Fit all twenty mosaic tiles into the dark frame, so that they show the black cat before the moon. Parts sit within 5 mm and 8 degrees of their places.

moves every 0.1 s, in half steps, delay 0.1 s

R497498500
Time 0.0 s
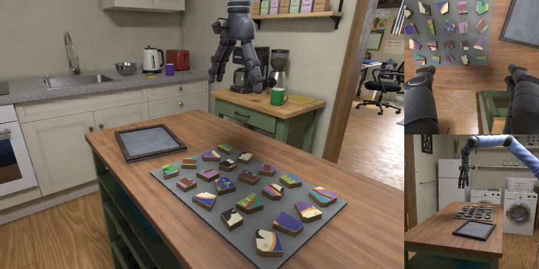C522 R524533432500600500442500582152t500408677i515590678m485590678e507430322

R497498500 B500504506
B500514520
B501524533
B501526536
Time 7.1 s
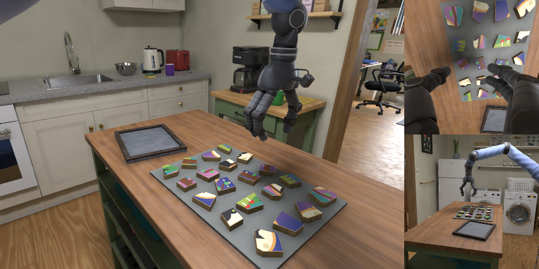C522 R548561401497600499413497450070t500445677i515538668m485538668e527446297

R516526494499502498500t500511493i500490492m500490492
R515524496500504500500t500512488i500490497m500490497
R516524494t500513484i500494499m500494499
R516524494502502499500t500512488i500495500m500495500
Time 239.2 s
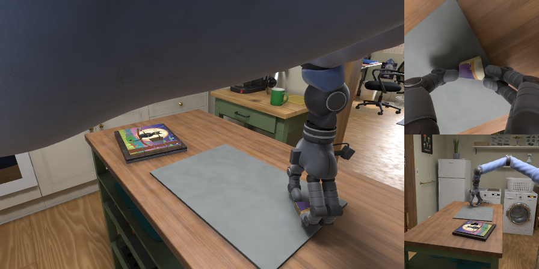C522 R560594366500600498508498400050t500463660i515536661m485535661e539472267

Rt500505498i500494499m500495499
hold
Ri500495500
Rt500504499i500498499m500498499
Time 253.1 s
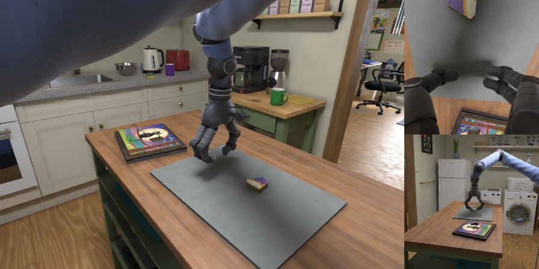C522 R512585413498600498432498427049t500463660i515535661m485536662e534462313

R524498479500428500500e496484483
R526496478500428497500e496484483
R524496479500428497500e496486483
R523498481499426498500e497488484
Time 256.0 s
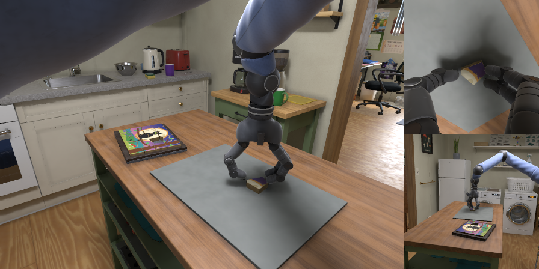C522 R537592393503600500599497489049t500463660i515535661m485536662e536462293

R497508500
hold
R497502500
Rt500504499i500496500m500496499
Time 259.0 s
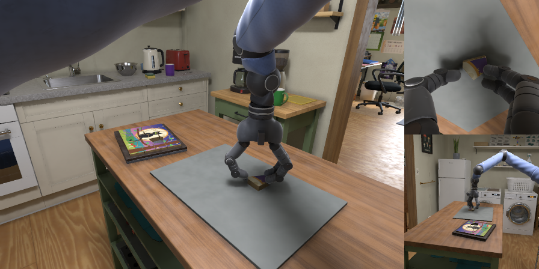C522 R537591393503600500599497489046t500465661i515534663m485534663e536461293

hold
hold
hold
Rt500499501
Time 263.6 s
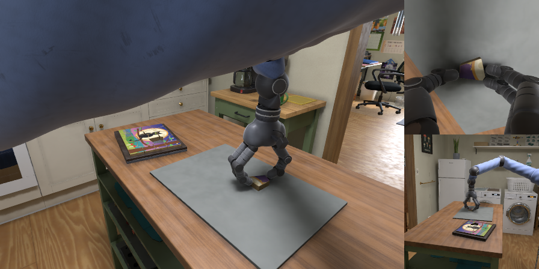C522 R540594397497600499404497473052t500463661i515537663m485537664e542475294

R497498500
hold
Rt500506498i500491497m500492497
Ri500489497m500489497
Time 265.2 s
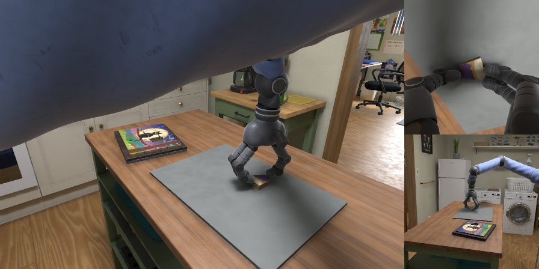C522 R540593398498600499404498473043t500467659i515532660m485533660e542475294

R497492500
R497494500
hold
hold
R497484500
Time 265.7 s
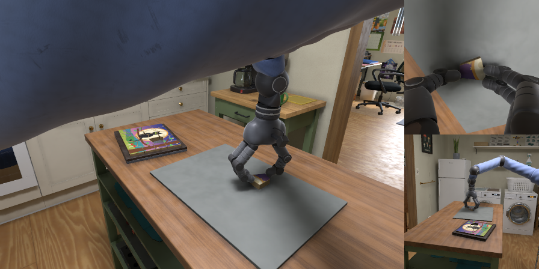C522 R540593397498600499404498473043t500467659i515532660m485533661e541475293

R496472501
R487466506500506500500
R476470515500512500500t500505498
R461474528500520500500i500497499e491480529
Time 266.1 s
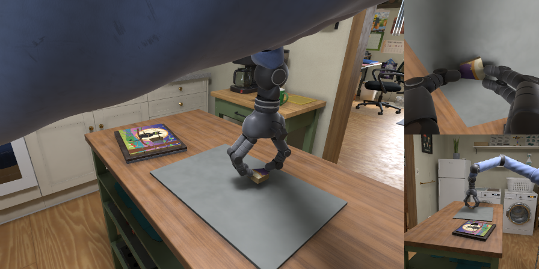C522 R538587398497600500403497476043t500467659i515532660m485533661e541473293

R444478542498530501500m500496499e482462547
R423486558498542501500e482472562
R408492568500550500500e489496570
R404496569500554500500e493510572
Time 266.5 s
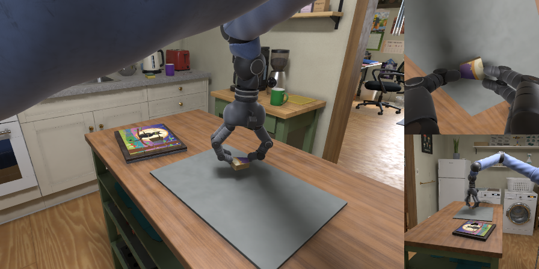C522 R525584409497600500400497502043t500467659i515532660m485533661e537466303

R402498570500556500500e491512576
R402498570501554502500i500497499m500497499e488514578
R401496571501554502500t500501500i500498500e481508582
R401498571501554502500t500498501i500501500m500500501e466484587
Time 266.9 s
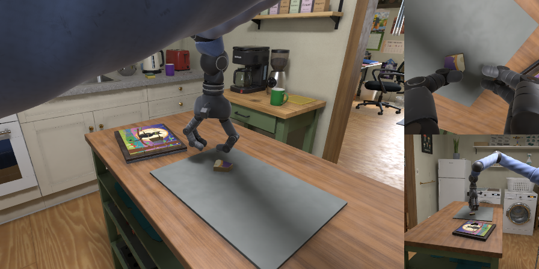C522 R504584424498600501409498542034t500472657i515529659m485529659e534467320

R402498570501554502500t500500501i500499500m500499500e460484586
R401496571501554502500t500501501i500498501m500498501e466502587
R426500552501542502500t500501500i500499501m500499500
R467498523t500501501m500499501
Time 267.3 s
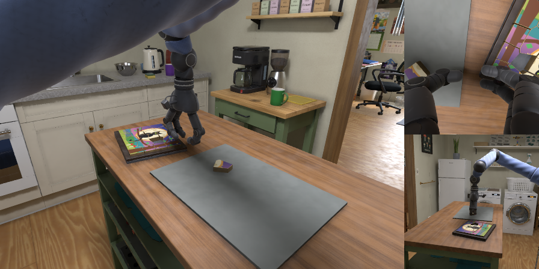C522 R483584440498600501433498574033t500472658i515527660m485528660e526465340

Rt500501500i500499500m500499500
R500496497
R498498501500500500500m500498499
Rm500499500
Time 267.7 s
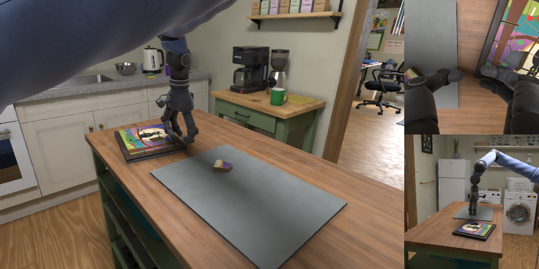C522 R481584441498600502436497577031t500473658i515527660m485527660e525466344

hold
hold
R505502493500498500500t500497500i500503500m500503500
R515506487500494500500t500490502i500509502m500510502
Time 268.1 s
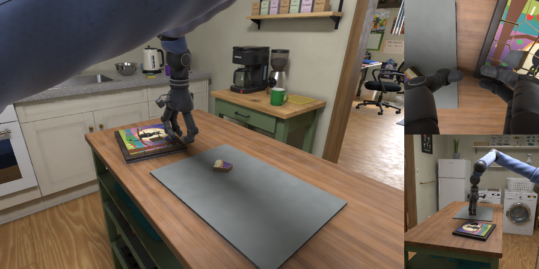C522 R481584441498600502436497577031t500473658i515527660m485526660e525466344

R532504476502490499500
R548500464502488499500
R568496453500482500500e525498437
R581496444500478500500e524496430
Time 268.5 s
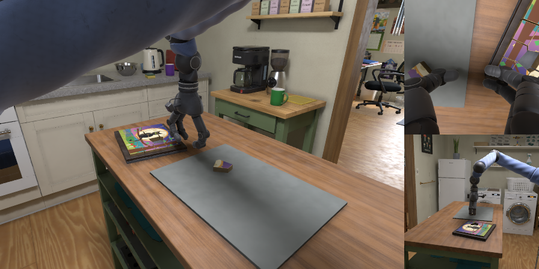C522 R490585435498600502430497572049t500463660i515535662m485535662e528467337

R586498440499476498500e526498425
R583502440499476498500e524504430
R569506449499480498500e519506442
R556508461499486498500e515508453
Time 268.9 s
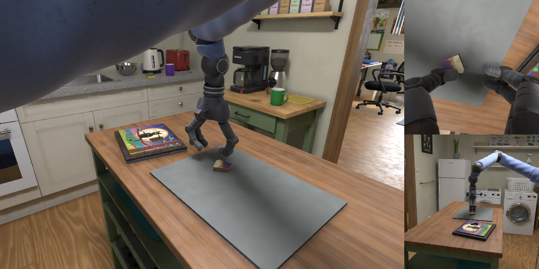C522 R509586422497600502419497558050t500463660i515535662m485536662e534466321

R536508475499490498500e511508472
R521510485499494498500e507508486
R508510494
R500508497
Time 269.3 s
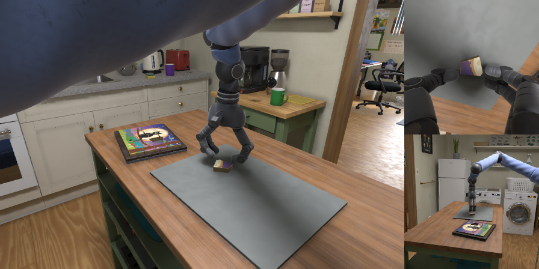C522 R517589417497600501415497553050t500463660i515535662m485536662e536467314

R497504500
hold
hold
hold
R496506501
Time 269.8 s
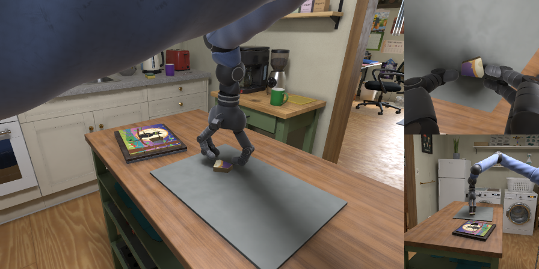C522 R517590417498600501415498553050t500463660i515535662m485536662e536468314

R494512500500502500500
R494514500
R496512498
R497508500
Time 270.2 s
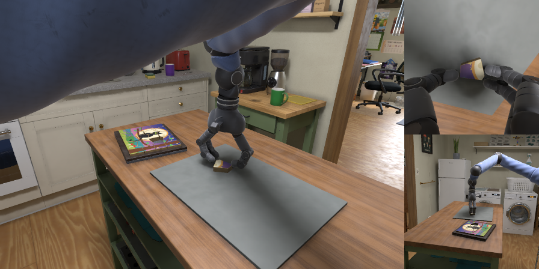C522 R517593417498600501415497553050t500463660i515535662m485536662e537469314

R497502500
hold
R497498500t500505498i500496498m500496498
Rt500506498m500495498
Ri500496499
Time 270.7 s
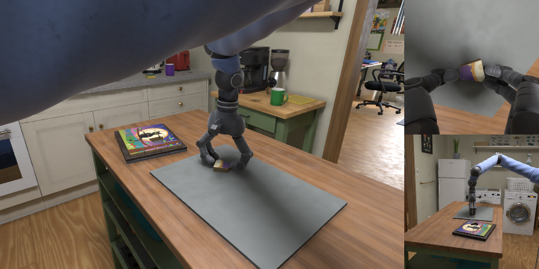C522 R517594417498600501415497553048t500464660i515535661m485535662e537470314

Rt500498501i500495500m500501500
Ri500495500
Rt500499500i500500499m500500499
Rt500503499i500500499m500498499
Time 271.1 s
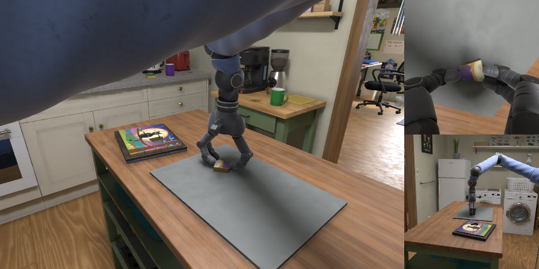C522 R517594417498600501415497553044t500465659i515529661m485534661e537470314

Rt500504499i500499499
Ri500498499m500498500
R497496500t500505498i500495499m500495499
hold
R497494500
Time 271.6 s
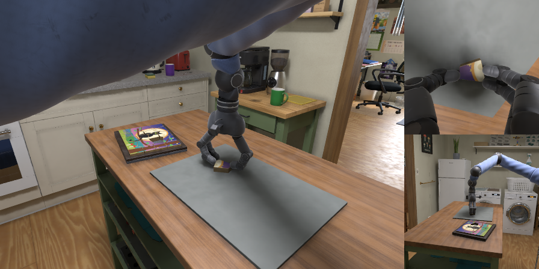C522 R517594417498600501415497553043t500466659i515530660m485533660e537470314

hold
hold
R496494501
R496492501
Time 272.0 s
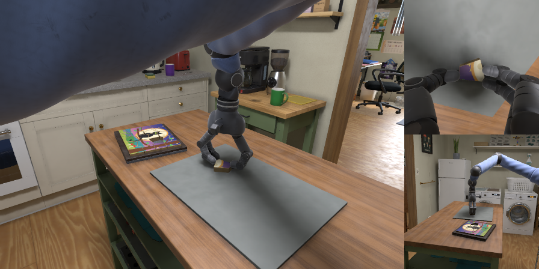C522 R517593417498600501415497553043t500466659i515530660m485533661e537470314

R497492500
R497494500
hold
hold
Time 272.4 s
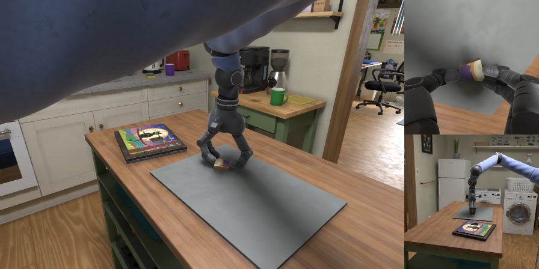C522 R517592417498600501415497553043t500466659i515530660m485533661e537470314

R494494502500502500500
R490492506500504500500
R482488510500506500500
R475486516500508500500
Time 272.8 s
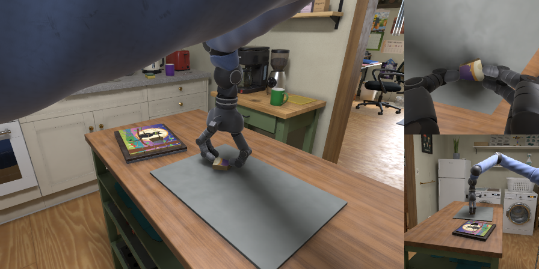C522 R515592417498600501417497555043t500466659i515530660m485533661e537470315

R465484524500512500500e492494525
R456484529500514500500e489492533
R450482534500516500500
R445484537500520500500
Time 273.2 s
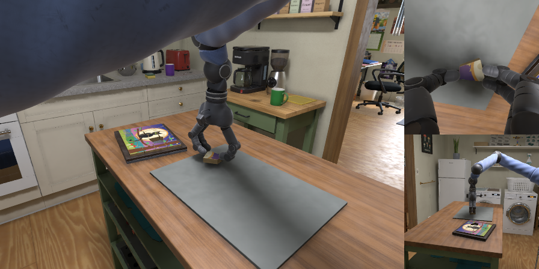C522 R508589423498600501422497563043t500466659i515530660m485533661e535468320

R443488538500520500500
R443492538500520500500
R444494539500520500500e483502548
R444496539500520500500e482500547
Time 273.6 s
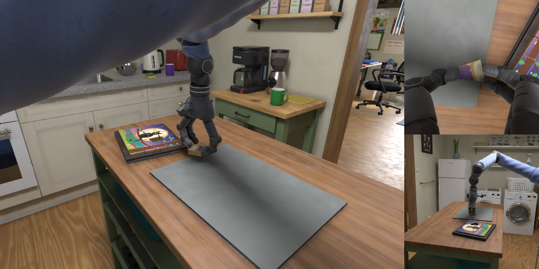C522 R496587431498600501433498574043t500466659i515530660m485533661e532468330

R442496539501520502500
R443498538501520502500
R445498537500518500500
R445498537502518499500
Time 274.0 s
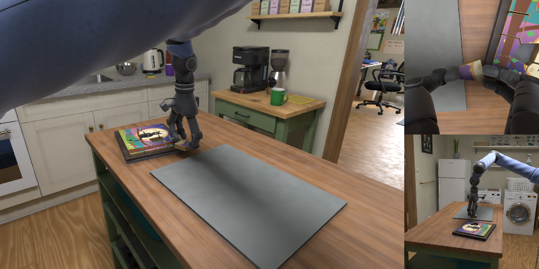C522 R484587440498600502445497583043t500466659i515530660m485533661e528468341

R443498538502520499500e476504549
R443498538500520500500
R441498539501520502500
R443498538501520502500
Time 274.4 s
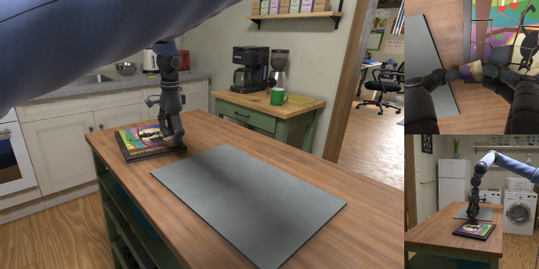C522 R472587448499600502458498591043t500466659i515530660m485533661e522469352

R450496534500518500500e472506547
R453498532500516500500e464484541
R461498525500512500500e463472531
R470500517500510500500e474484525
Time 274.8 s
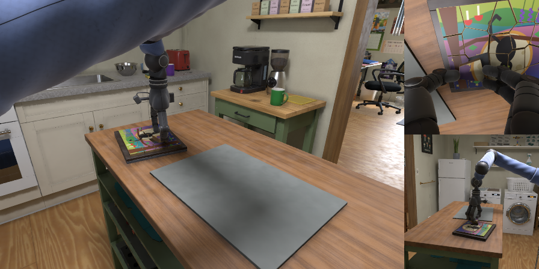C522 R462587456499600502470498595043t500466659i515530660m485533661e515469362

R481500511
R488502508501504502500
hold
hold
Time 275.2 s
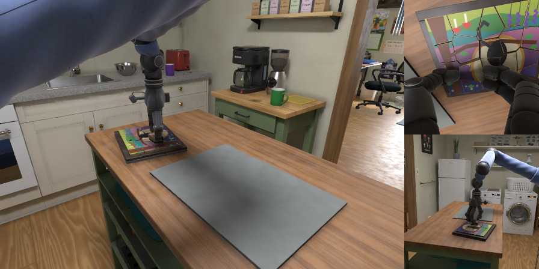C522 R459587458499600502475497597043t500466659i515530660m485533661e511466366

hold
hold
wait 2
R500498503
R501500504
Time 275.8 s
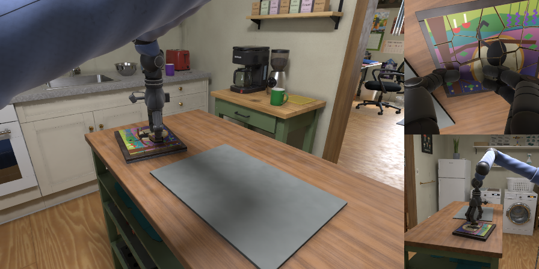C522 R459587458499600503475497597043t500466659i515530660m485533661e512467366

R500504503
R497506500
R497508500500500497500
R497510500
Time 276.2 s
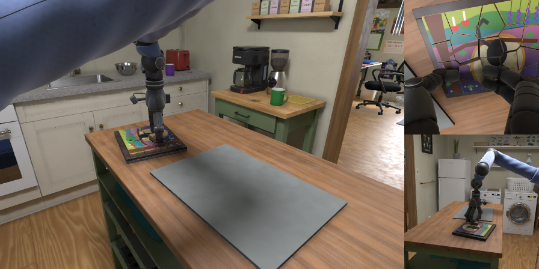C522 R459589459499600503475497597043t500466659i515530660m485533661e512467366

R496510501
R497508500
R497506500
R499506498
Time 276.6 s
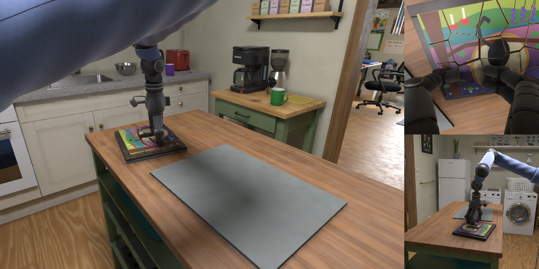C522 R459591459500600503475497597043t500466659i515530660m485533661e512469367

R498508501
R498506501t500504499m500496499
R497500500t500501500i500499500m500499500
R497498500t500499502i500501500m500501500
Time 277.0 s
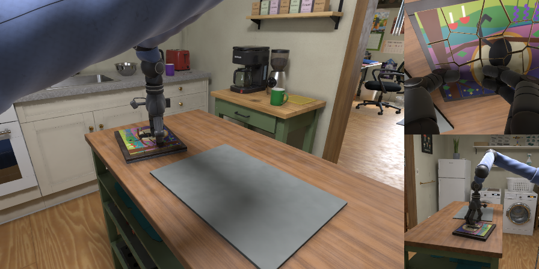C522 R459592459500600502475498597043t500465659i515530660m485533661e512470368

Rt500498504i500502500m500502501
Ri500503500m500503502
R497498500
hold
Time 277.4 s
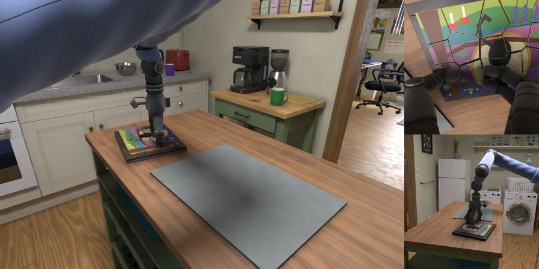C522 R459592459500600502475498597045t500466661i515532661m485535662e512469368

Rt500497502
hold
Rt500496501
R497494500t500497500
R497486500t500495502i500503501m500503504
R497476500t500490512i500510516m500507514
R497468500t500488514i500512516m500508513e496482493
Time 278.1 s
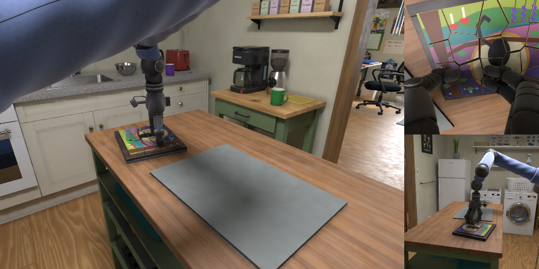C522 R459590459500600502475498597052t500461663i515534662m485538665e512468367

R497450503t500492511e491470489
R496432508t500497504i500507504m500506503e487464490
R495420512t500499501m500505502e482460491
R496418517t500500499e479458494
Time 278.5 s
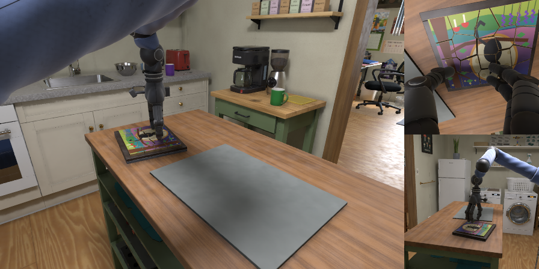C522 R459580459500600503475497597073t500451677i515546677m485546677e510462365

R497426521t500498500e472454498
R497434521e459440498
R496450517e462450498
R495466512e479476503
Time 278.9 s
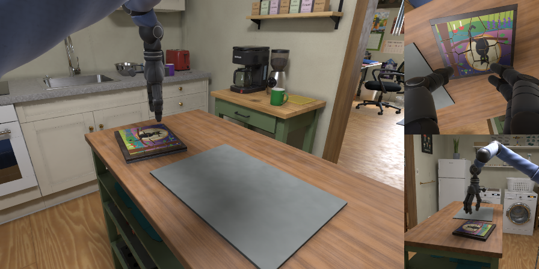C522 R459564464500600503475497597078t500449677i515549678m485550678e503450364

R498480510e493494504
R500488506e497500503
Re501504502
hold
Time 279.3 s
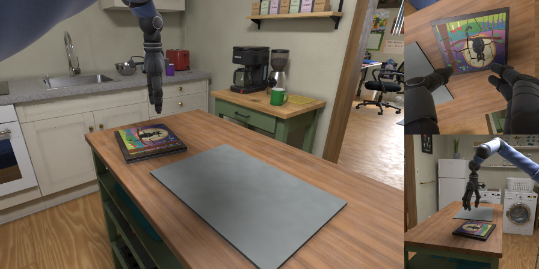C522 R459559466500600503475497597078t500449677i515549678m485550678e500447364

hold
hold
hold
hold
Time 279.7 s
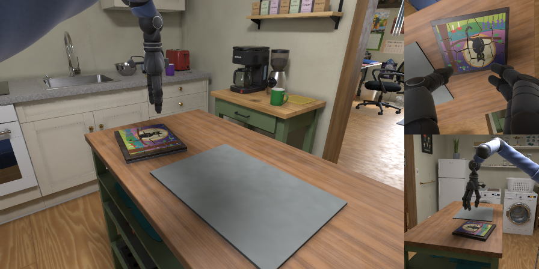C522 R459559466500600503475497597078t500449677i515549678m485550678e500447364

hold
hold
hold
hold
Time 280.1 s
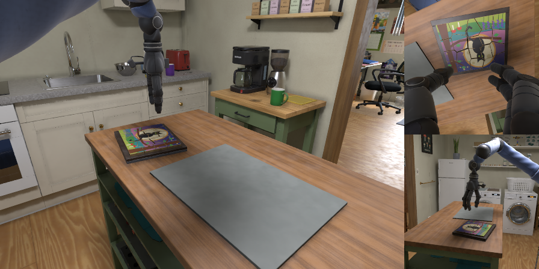C522 R459559466500600503475497597078t500449677i515549678m485550678e500447364

done
